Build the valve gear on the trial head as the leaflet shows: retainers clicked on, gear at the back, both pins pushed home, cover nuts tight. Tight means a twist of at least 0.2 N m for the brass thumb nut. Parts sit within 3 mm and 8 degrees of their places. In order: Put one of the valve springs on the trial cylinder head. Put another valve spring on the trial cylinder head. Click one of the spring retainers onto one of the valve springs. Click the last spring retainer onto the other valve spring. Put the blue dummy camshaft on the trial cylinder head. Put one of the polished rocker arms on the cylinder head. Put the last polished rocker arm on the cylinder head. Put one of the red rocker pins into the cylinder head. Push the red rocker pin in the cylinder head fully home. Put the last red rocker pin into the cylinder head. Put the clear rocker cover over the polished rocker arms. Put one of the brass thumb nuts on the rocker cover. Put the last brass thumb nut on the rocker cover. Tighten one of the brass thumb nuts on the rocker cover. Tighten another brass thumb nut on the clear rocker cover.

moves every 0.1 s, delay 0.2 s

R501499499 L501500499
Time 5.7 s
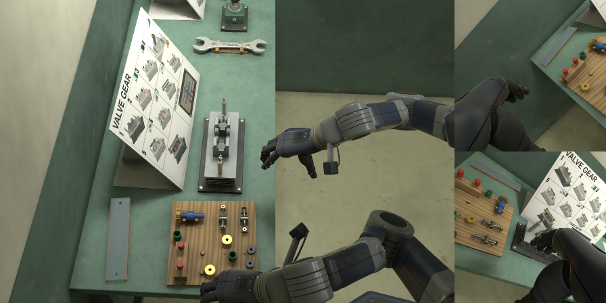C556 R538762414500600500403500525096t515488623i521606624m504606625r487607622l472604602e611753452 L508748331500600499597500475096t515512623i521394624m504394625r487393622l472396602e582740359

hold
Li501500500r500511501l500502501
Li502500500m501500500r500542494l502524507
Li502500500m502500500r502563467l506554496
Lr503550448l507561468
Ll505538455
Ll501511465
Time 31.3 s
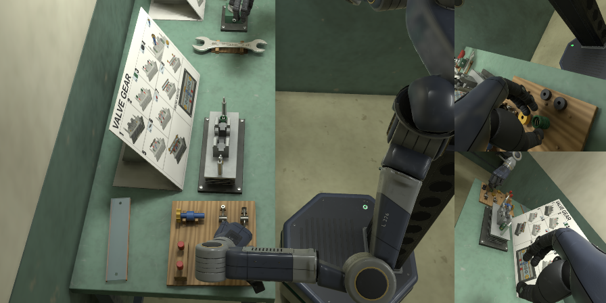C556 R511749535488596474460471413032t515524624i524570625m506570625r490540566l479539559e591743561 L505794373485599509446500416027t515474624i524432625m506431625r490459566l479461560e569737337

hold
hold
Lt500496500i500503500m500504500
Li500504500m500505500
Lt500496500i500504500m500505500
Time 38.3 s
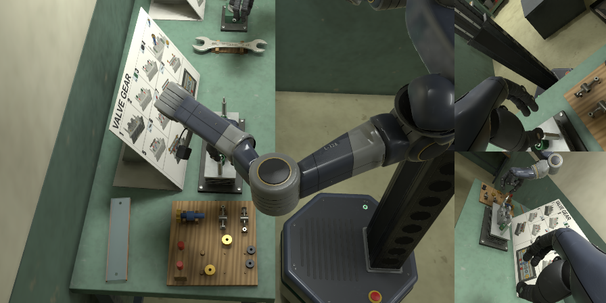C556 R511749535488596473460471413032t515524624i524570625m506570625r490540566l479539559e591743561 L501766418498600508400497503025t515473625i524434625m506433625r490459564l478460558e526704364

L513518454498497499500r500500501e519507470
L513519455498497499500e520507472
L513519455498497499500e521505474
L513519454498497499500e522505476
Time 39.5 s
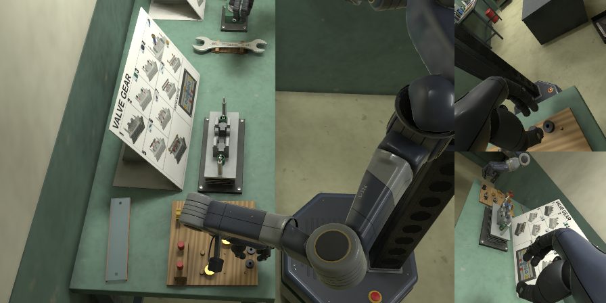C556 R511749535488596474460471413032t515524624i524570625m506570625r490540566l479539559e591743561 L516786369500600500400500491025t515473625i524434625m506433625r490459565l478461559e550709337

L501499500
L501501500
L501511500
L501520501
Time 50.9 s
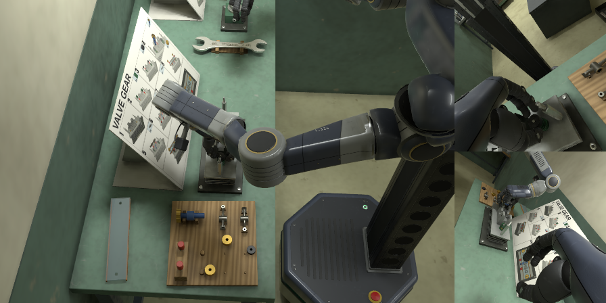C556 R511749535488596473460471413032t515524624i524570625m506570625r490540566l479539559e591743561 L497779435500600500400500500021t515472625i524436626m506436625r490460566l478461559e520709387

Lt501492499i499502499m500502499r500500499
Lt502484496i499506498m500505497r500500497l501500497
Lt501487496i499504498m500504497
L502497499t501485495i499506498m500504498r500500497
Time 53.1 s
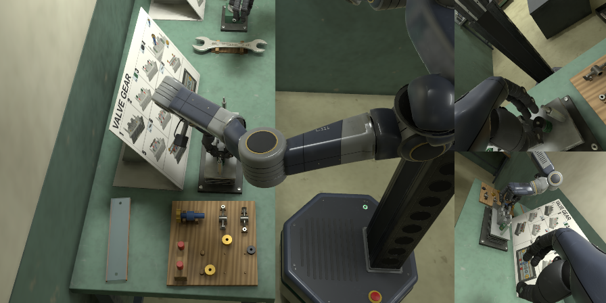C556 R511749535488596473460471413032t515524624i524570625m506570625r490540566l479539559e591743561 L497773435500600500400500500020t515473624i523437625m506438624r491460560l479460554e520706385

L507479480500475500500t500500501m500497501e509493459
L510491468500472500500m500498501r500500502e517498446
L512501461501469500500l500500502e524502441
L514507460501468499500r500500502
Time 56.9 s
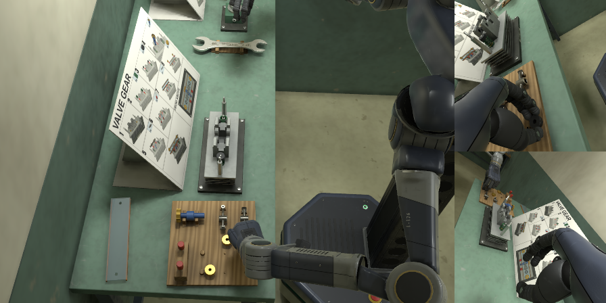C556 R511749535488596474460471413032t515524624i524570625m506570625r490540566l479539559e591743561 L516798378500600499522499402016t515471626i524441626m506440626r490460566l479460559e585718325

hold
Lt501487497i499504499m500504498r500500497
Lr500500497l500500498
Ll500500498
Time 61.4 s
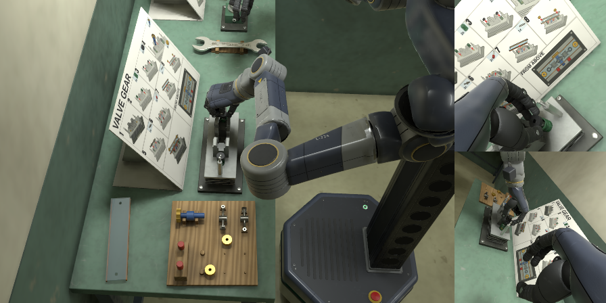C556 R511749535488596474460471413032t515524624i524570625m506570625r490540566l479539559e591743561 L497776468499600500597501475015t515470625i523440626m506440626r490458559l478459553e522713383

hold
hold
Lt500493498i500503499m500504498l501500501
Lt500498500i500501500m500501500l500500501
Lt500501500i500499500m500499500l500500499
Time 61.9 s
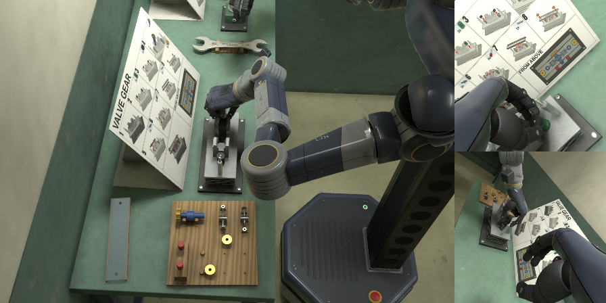C556 R511749535488596473460471413032t515524624i524570625m506570625r490540566l479539559e591743561 L497778468499600500597501475015t515470625i523440626m506440626r490458559l478459553e522714383

Lt500502500i500498500m500498500l500500499
Lt500503500i500496500m500497500
Lt500504500i500495500m500496500
Lt500502500m500496500r500500502l500500502
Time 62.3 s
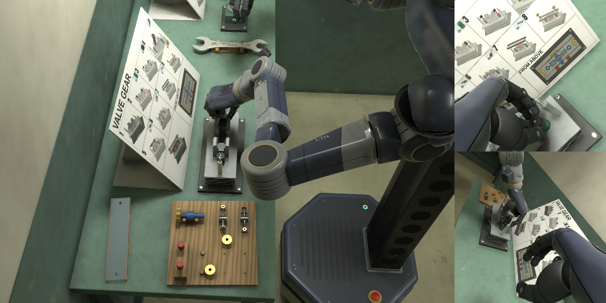C556 R511749535488596473460471413032t515524624i524570625m506570625r490540566l479539559e591743561 L497778468499600500597501475019t515472625i524439626m506438626r490458559l478459553e522714383

Lt500499499m500498499r500500503l500500503
Lr499499503l501502505
Lt500498499r500500502l501502503
L501499499i500501500r500500502l501501503
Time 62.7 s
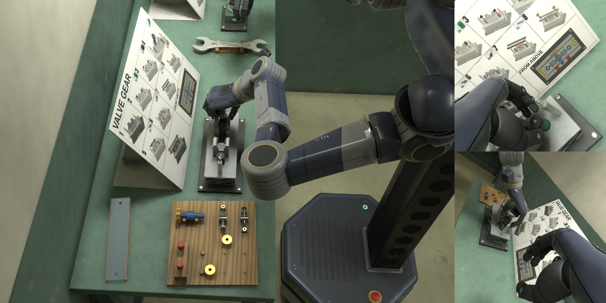C556 R511749535488596473460471413032t515524624i524570625m506570625r490540566l479539559e591743561 L497778468499600500597501475024t515473625i524434626m506434626r490458562l478459555e522714383

L503494498500500499500l500500502
L504490497t500496500i500505500m500504500r500502503
L503493498t500495500i500506500m500505500
L502497499i500506500m500505500
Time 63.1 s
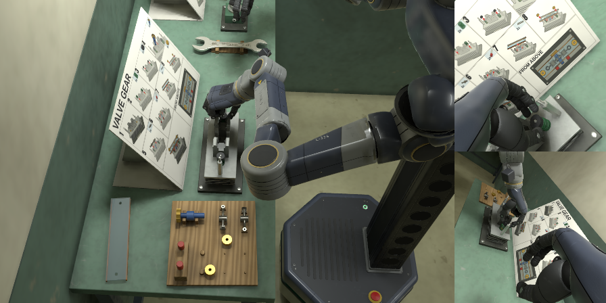C556 R511749535488596473460471413032t515524624i524570625m506570625r490540566l479539559e591743561 L498776468500600500597500475022t515472624i524435626m506434625r490458564l479461559e522713382

Lt500496500i500506500m500505500
Lt500496500i500506500m500505500
Lt500496500i500507500m500505500
Lt500495500i500506500m500505500
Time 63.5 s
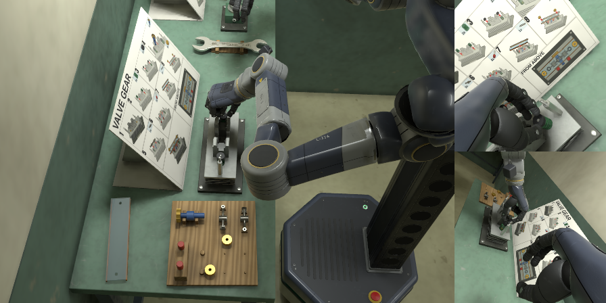C556 R511749535488596473460471413032t515524624i524570625m506570625r490540566l479539559e591743561 L498775468500600500597500475009t515466624i524443626m506441626r490460566l478461560e522713382

Lt500495500m500505500
L501500499t500495500m500505500
L501504499m500501500e500499501
L501508499t500493497i499504498m500504498r500500499l500500499
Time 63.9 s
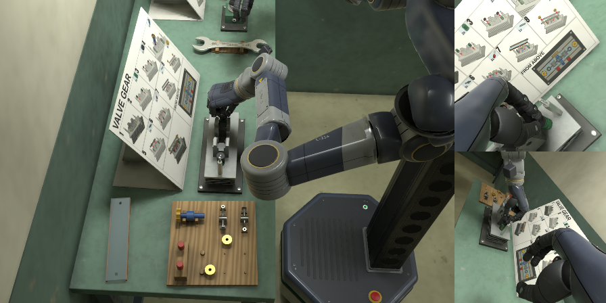C556 R511749535488596473460471413032t515524624i524570625m506570625r490540566l479539559e591743561 L498775468500600500597500475000t515461625i524449626m506447626r490460566l478461560e522713382

L501508499t501486495i498507497m499507496r500500497l500500498
L502510498500500499500t502481492i497511495m499509495l501500497
L502511498t503473488i495516494m499511494r500500497
L502509498t503472486i495516493m499510494r500500497l501499497
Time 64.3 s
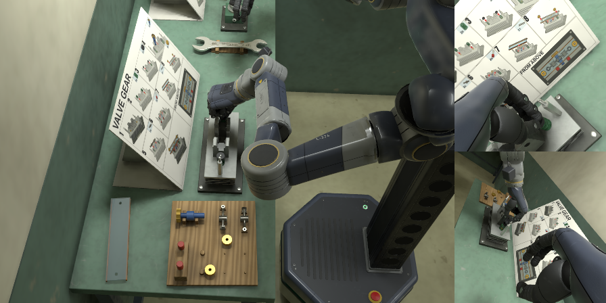C556 R511749535488596474460471413032t515524624i524570625m506570625r490540566l479539559e591743561 L498776468499600500597501475000t515459624i524450625m506451624r490460565l478461559e522713382

L502504498r500500497
L502498498t503473487i495514494l500500498
L501496498t503482492i499507497m500500499r500499500l501500500
Lt500501498i501493500m501488502r500500503l500500502
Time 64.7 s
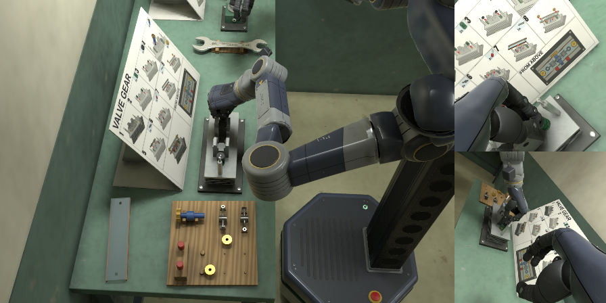C556 R511749535488596474460471413032t515524624i524570625m506570625r490540566l479539559e591743561 L498777468500600501597501475000t515458624i523452625m505456622r490460561l479460555e522714382

Lt499514501i500484501m501480503r500500504l500500503
Lt499516501i499484500r500500504l500500503
Lm500489502l500500502
Ll500500502
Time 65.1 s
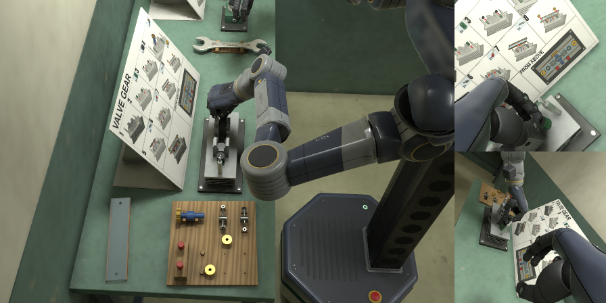C556 R511749535488596474460471413032t515524624i524570625m506570625r490540566l479539559e591743561 L498776468500600500597500475000t515459623i524446625m506445624r490460563l479460556e522713382

Lr500500501
L500500499i500499500l500501501
L499503499
L498506500
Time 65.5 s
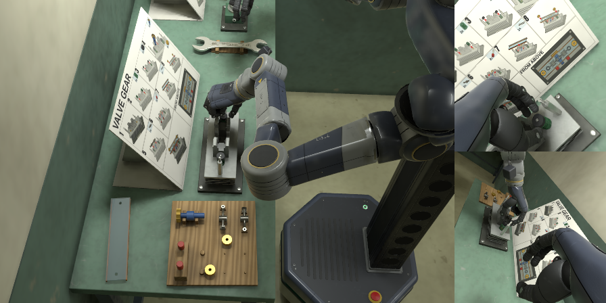C556 R511749535488596473460471413032t515524624i524570625m506570625r490540566l479539559e591743561 L498776468500600500597500475023t515472624i524435625m506434625r490460566l479460559e522713382

L499507500e500502502
L500506499e500501502
L500503499e500501501
L501501499e500501501
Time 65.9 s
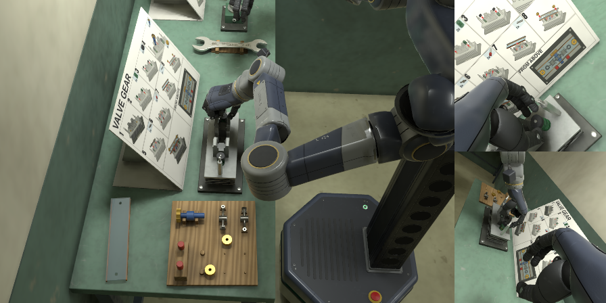C556 R511749535488596473460471413032t515524624i524570625m506570625r490540566l479539559e591743561 L497778468500600500597500475024t515473624i524434625m506434625r491460566l479461560e522714383

Le500500501
Lt500497500i500505500m500505500
Lt500496500
Li500506500m500506500
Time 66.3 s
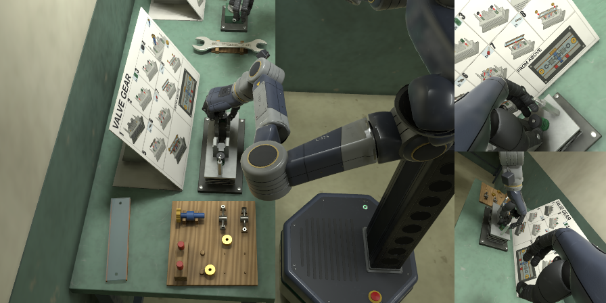C556 R511749535488596474460471413032t515524624i524570625m506570625r490540566l479539559e591743561 L497779468500600500597500475024t515473624i524434625m506434625r491460566l479461560e522714383

Lt500498500i500501500m500501500
Lt501490497i499504498m500504497r500500498l500500499
Lt502481494i498508497m499508496r500500497l501500497
Lt502476491i498511496m499510495
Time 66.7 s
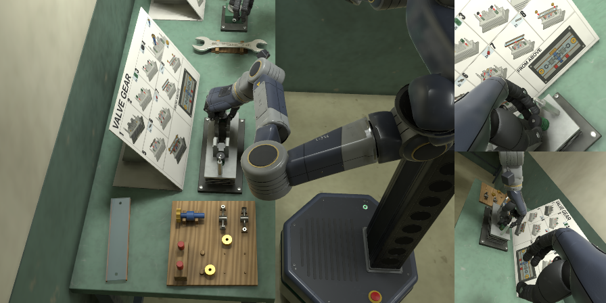C556 R511749535488596474460471413032t515524624i524570625m506570625r490540566l479539559e591743561 L497779468500600500597500475016t515471624i524440625m506440625r491460566l478461559e522714383

L500497499t502476491i498511496r500500497l501499497
L500495499t502475491i498512496m500509496r500500497l501499497
Lt502474490i498513495m500511495
Li498514495r499500497l500500498
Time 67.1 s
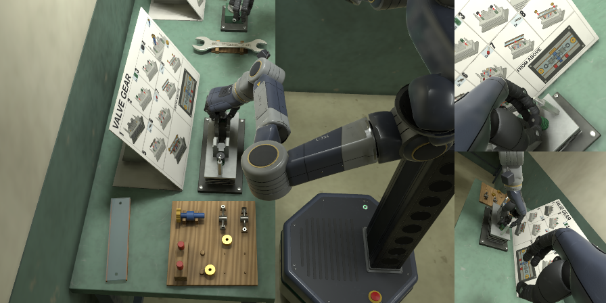C556 R511749535488596473460471413032t515524624i524570625m506570625r490540566l479539559e591743561 L497779468501600500597499475013t515468624i524440625m506441624r491460562l479460555e522714383

Ll500500498
Lr500499497l500500498
Lt501480493i498510497m500508497r500499499
Lt500493498i499503499m500503499r500500501l500500501
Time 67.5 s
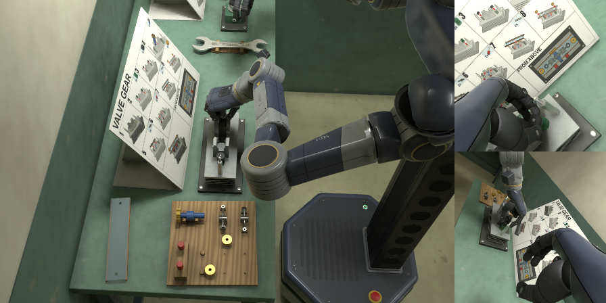C556 R511749535488596474460471413032t515524624i524570625m506570625r490540566l479539559e591743561 L497779468500600500597500475012t515469624i525441625m506442624r490460558l479460553e522714383

L500496499t500501500i500499500m500499500
Lt500502500i500498500m500498500
Lt500502500i500496500m500496500
hold
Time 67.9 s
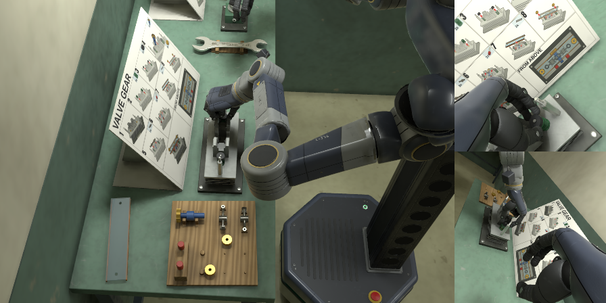C556 R511749535488596474460471413032t515524624i524570625m506570625r490540566l479539559e591743561 L497778468500600500597500475017t515472624i525440625m506440625r490460559l479460554e522714383

Lt500501500
hold
L501498499
L501486499
L501473495t500503500i500496500m500495500r500500502l500500502
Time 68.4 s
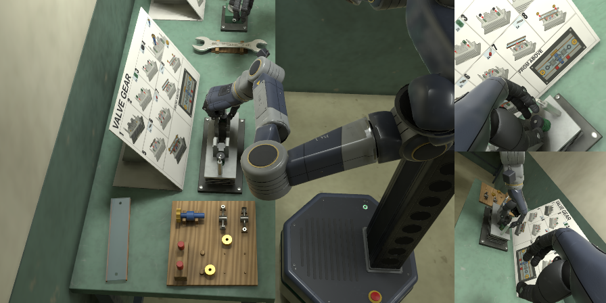C556 R511749535488596473460471413032t515524624i524570625m506570625r490540566l479539559e591743561 L497778468500600500597500475021t515473624i525436625m506437625r490460559l479460554e522714382

L495472479500498500500t500511500i500487500m500486500r500499503l500501504e501484479
L489477461500496500500t500519500i499479500m500479500r500500504e506485464
L486482451500495500500t500524500i499475500m500475500r500499503e511487457
L485488447500495500500t500519500i499481500m500481500r500500502l501500502e516491455
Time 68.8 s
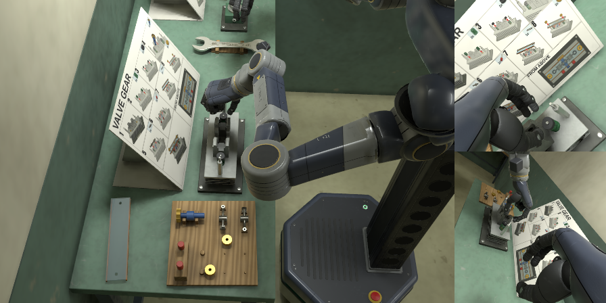C556 R511749535488596473460471413032t515524624i524570625m506570625r490540566l479539559e591743561 L495768462500600500597500477037t515479624i525428626m506428625r490460562l478461557e523708374

L484493447500495500500m500489500r500500502e519493458
L484496447500495500500e522494460
L485500447500495500500i500499500l500500501e524497464
L485506448500494500500m500499500r500500501e525501467
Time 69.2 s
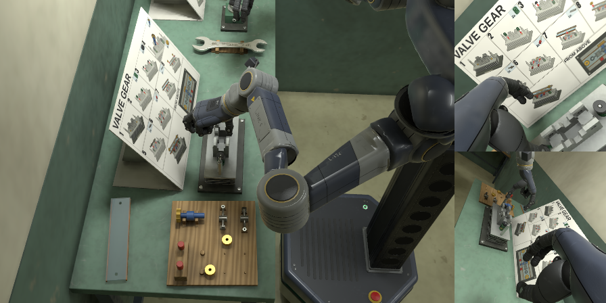C556 R511749535488596474460471413032t515524624i524570625m506570625r490540566l479539559e591743561 L488763439500600500599500485081t515501624i524405626m506405625r490460565l479461559e532704354

L485515450500494500500e525508472
L486524453500495500500e523512478
L488531457500495500500e520515484
L489533462500495500500e517515488
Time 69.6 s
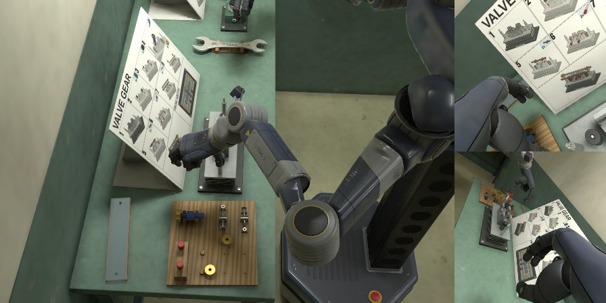C556 R511748535488596473460471413032t515524624i524570625m506570625r490540566l479539559e591743561 L482768416500600500600500493083t515502624i524405626m506404625r490460566l479461560e544707341

L492527471500496500500
L495518480499497501500
L498509489
L500502496500499500500
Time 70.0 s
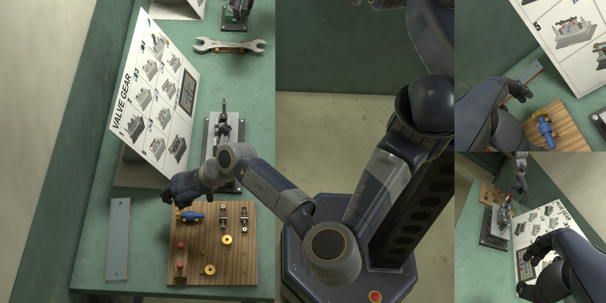C556 R511749535488596474460471413032t515524624i524570625m506570625r490540566l479539559e591743561 L478781401500600500600500500083t515502624i524405626m506404625r490460566l479461560e550712337

hold
hold
hold
L502511501
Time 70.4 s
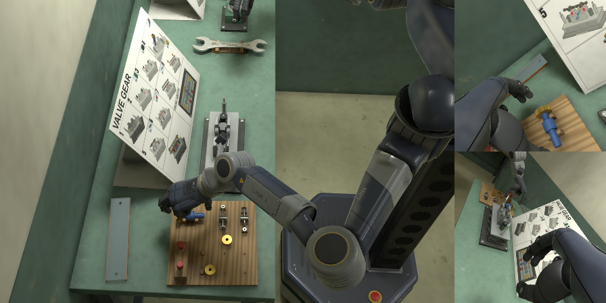C556 R511749535488596474460471413032t515524624i524570625m506570625r490540566l479539559e591743561 L477783399500600500600500501083t515502624i524405626m506404625r490460566l479461560e550713337

L502521502
L502523501e498511505
L501520500e499510504
L501516500e500510503
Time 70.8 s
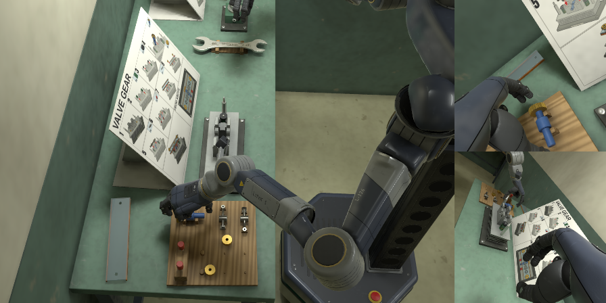C556 R511749535488596474460471413032t515524624i524570625m506570625r490540566l479539559e591743561 L477790400500600500600500501083t515502624i524405626m506404625r490460566l479461560e550717339

L502511500
hold
L501501500
hold
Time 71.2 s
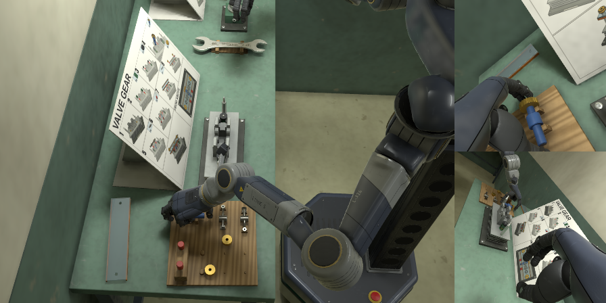C556 R511749535488596474460471413032t515524624i524570625m506570625r490540566l479539559e591743561 L478795400500600500600500501083t515502624i524405626m506404625r490460566l479461560e550720339

L501499500500501500500
hold
hold
Lt500496500i500503500m500504500
Lt500495500i500504500m500505500
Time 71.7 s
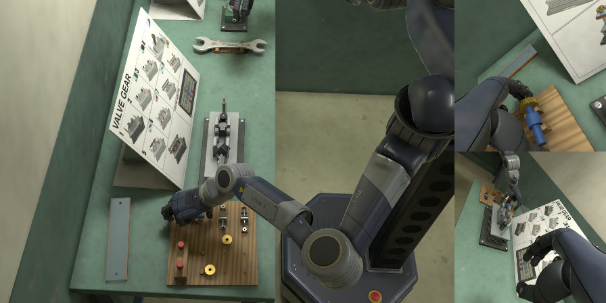C556 R511749535488596474460471413032t515524624i524570625m506570625r490540566l479539559e591743561 L477795400500600500600500500083t515502624i524405626m506404625r490460566l479461560e550720339

Li500504500m500505500
Lt500496500i500504500m500505500
Lt500496500i500504500m500505500
Lt500496500i500504500m500505500
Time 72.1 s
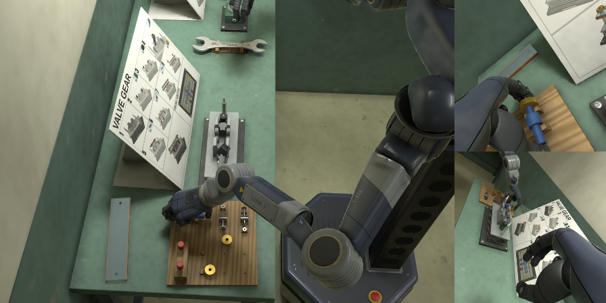C556 R511749535488596474460471413032t515524624i524570625m506570625r490540566l479539559e591743561 L477795400500600500600500500072t515497625i524409626m506410625r490460566l479461560e550720339

Lt500501500i500504500m500501500
Lt500499500i500499500
Lt500492500i500502500m500503500r500500499l500500499
Lt500484500i500505500m500507499r500500497l501500497
Lt501481499i499508500m500509499
Lr500500497l501499497
Lt501482499i499509500m500510499r500500497l501500497
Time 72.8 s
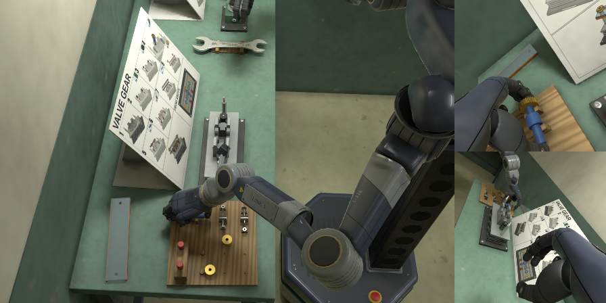C556 R511749535488596474460471413032t515524624i524570625m506570625r490540566l479539559e591743561 L478795400500600500600500500067t515494625i524412626m506412625r490460564l479461558e550720339

Ll500500498
Lr500500497l500500498
L501498499i500509500l500500498
L501493499r500500497l500499498
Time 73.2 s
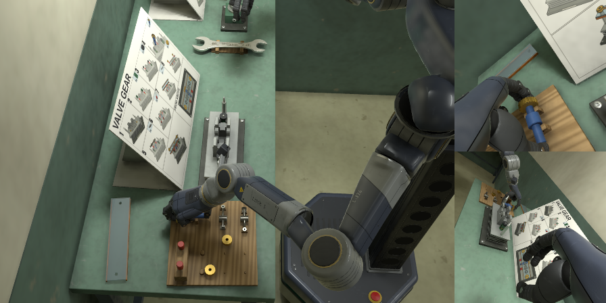C556 R511749535488596474460471413032t515524624i524570625m506570625r490540566l479539559e591743561 L477795400500600500600500500066t515494624i523412626m507413625r491460561l479461555e550720339

L501485500
L502472504
L505461509r499499499l500499499e494478498
L509456518e490477502
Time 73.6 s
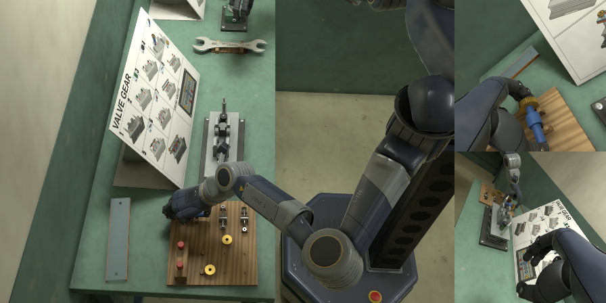C556 R511749535488596474460471413032t515524624i524570625m506570625r490540566l479539559e591743561 L478791400500600500600500500066t515494625i524413626m507413625r491460558l479460553e550717338

L512457528500501500500e485480508
L515461535r500499499l500499499e481483513
L516466539500501500500e478486518
L518477543500501500500e475492525
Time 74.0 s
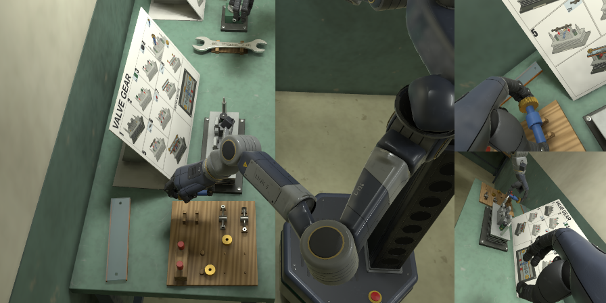C556 R511749535488596474460471413032t515524624i524570625m506570625r490540566l479539559e591743561 L481772410500600500600500499066t515494625i524413626m507413625r490459557l478459552e544708341

L520488547500501500500r500498499e473498531
L521495550500501500500e472502538
L522499550500501500500e474504541
L521506547500501500500e478508543
